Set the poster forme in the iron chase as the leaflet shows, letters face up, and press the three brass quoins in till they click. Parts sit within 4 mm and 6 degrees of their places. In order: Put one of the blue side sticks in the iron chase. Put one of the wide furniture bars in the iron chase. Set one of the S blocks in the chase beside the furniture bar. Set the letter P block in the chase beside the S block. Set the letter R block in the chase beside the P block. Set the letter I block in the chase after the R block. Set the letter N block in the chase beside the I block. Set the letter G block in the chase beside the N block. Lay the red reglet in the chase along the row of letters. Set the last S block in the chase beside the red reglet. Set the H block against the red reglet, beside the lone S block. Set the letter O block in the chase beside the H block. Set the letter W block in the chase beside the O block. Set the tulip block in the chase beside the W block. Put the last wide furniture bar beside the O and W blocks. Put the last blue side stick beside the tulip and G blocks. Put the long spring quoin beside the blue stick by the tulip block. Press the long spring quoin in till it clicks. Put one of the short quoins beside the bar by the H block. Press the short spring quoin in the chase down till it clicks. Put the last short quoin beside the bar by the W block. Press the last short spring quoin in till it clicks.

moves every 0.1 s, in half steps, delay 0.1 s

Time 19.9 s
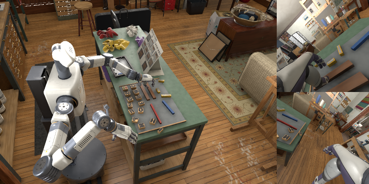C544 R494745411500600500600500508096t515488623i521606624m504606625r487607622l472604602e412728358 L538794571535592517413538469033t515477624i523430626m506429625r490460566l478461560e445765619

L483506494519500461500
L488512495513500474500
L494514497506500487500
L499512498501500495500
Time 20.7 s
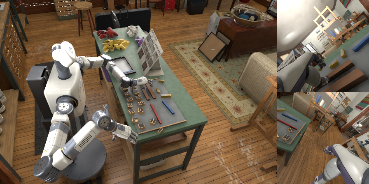C544 R494745411500600500600500508096t515488623i521606624m504606625r487607622l472604602e413729358 L536796571553581525423558474033t515477624i523430626m506429625r490460566l478461560e441769619

L512492505488500528500
L519490510479498544500i500499500
L523494512473500557500
L523496512471500558500e541458490
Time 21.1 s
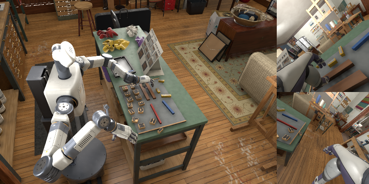C544 R494745411500600500600500508096t515488623i521606624m504606625r487607622l472604602e413729358 L538795572528595514411531468034t515478624i524429626m506428625r490460566l478461560e446764619

L519498510475500552500e539466484
L514504504482500536500
L507512500489500520500
L503510501494500510500
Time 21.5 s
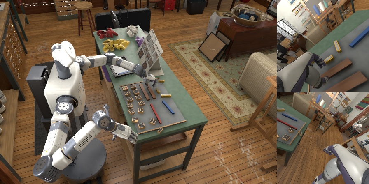C544 R494745411500600500600500508096t515488623i521606624m504606625r487607622l472604602e412728358 L540796572501600501406502466035t515478624i523429626m506428625r490460566l478461560e452760616

hold
L501500502500500500500
L500500500
hold
